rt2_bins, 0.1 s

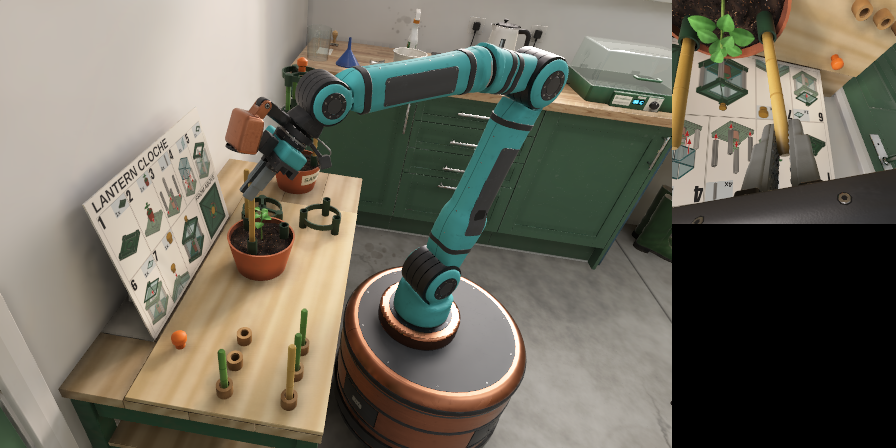R 511 328 239, 52 38 -77, -59 81 0, 11. Camera 282 994 675, 7 -81 -58, -98 -15 10

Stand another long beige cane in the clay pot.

0 128 129 126 128 128 128 255
